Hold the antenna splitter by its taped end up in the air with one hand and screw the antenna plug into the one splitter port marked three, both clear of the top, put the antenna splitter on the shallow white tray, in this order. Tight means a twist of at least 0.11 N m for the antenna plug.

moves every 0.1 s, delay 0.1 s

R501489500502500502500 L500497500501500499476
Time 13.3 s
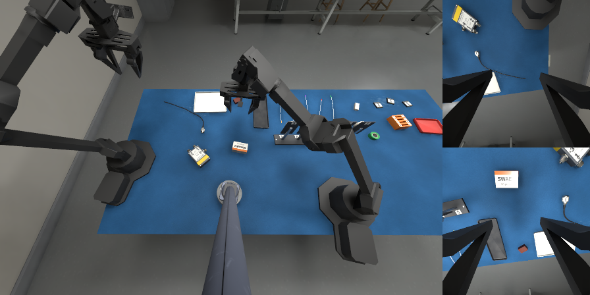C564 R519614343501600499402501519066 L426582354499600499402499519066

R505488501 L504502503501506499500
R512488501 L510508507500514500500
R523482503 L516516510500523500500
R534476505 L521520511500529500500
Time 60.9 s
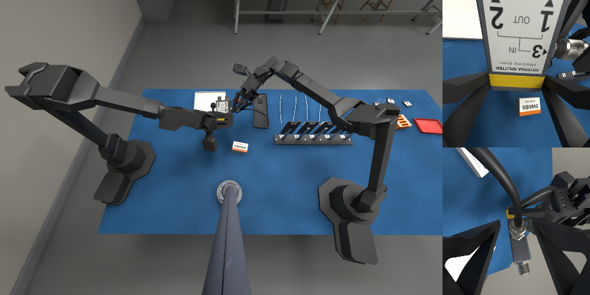C564 R513619347435564459458425448044 L504630346543573553590462478060

R497470502513519517500
R498474501513520518500
R499478501512520517500
R499479500512520517500
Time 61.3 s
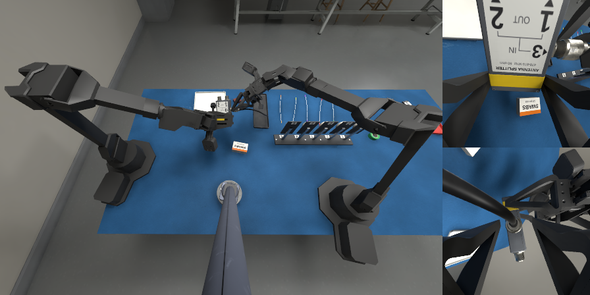C564 R512616348418555485460425447044 L504630346543573553590462478060

R499479500512520517500
R499479500512520517500
R500479501511520517500
R501479502510521517500
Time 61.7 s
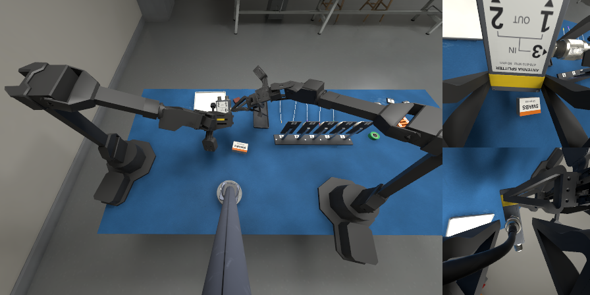C564 R512615349409541509461425446044 L504630346543573553590462478060

R502480502509520516500
R502481502507515512500
R502482501503509508500
hold
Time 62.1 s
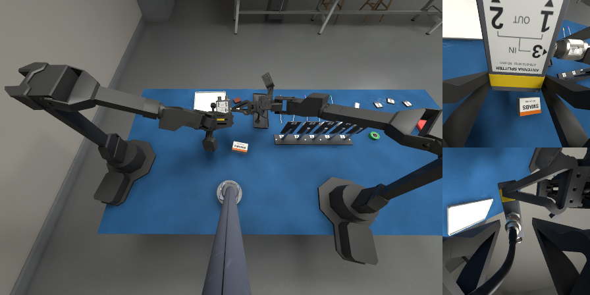C564 R512615350408531525460425448044 L504630346543573553590463478060

hold
hold
hold
hold
R501485498502501501489
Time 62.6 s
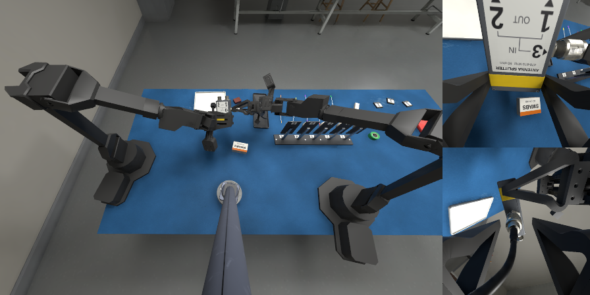C564 R513615350408531525460424449043 L504630346543573553590463478060

R502487497502501501467
R501487497
R500485496502500502500
R499484497501500502500
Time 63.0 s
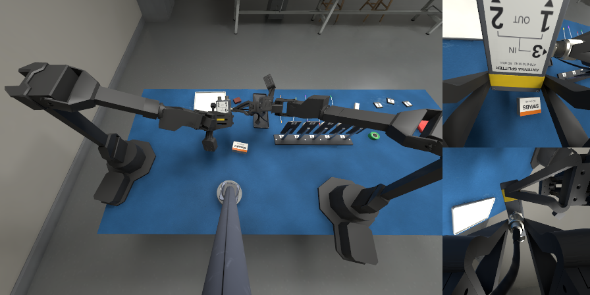C564 R513615350409532526459424449019 L504630346543573553590463478060

R500485497496502503500
R500485497481507508500
R499484498465512513500
R499484498453516517500
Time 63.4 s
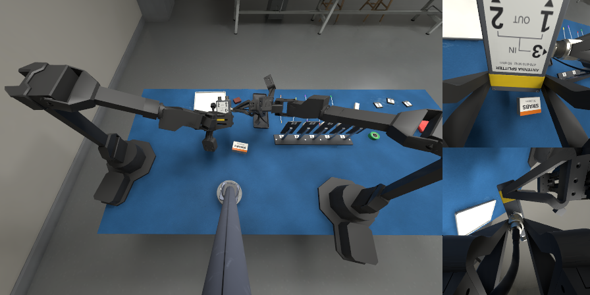C564 R513616350409532526460413470019 L504630346543573553590463478060

R499484498449518518500
R499483497448518518500
R498483497448518519500
R498482497449518519500
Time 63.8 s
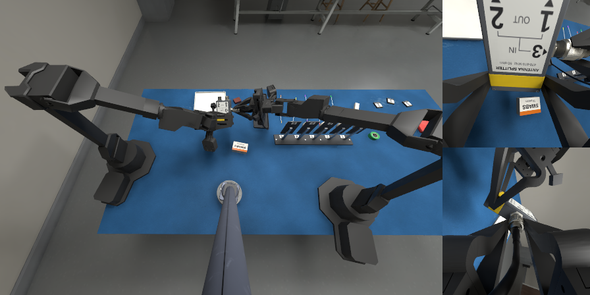C564 R513616350409533526478410537019 L504630346543573553590462478060

R498482498448518519500
R498481498448519519500
R498481498448519519500
R498480498448519519500
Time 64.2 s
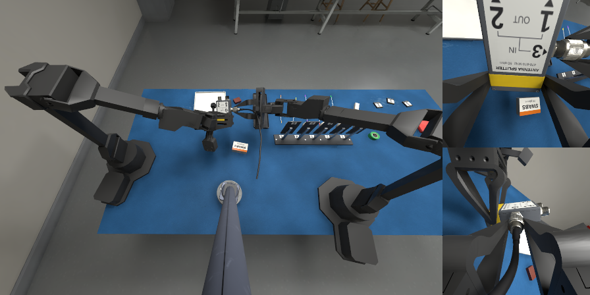C564 R513617349409533526507450587019 L504630346543572553590462478060

R498480498451518519500
R498480498466512514500
R498480499484506509500
hold
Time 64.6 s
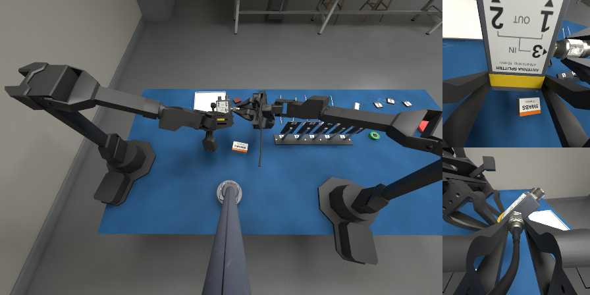C564 R513617349409534526526497596019 L504630346543573554590462478060

hold
R499480499502500504500
hold
hold
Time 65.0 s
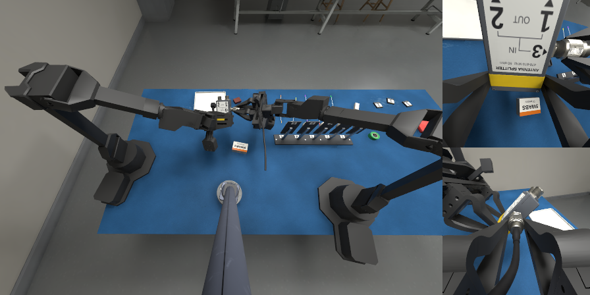C564 R513617349409534526527498596019 L504630346543572554590462478060

hold
hold
hold
hold
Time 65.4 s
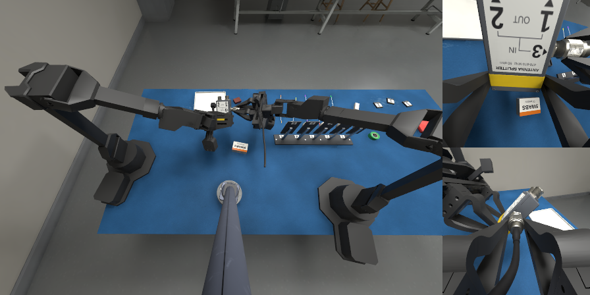C564 R513617349409534526527498596019 L504630346543572554590462478060

hold
hold
hold
hold
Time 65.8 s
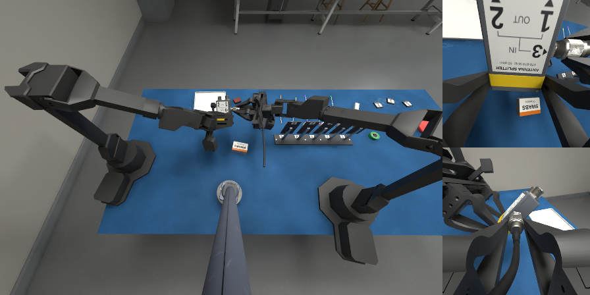C564 R513617349409533526527498596019 L504630346543572554590462478060

hold
hold
R498480499502500504514
hold
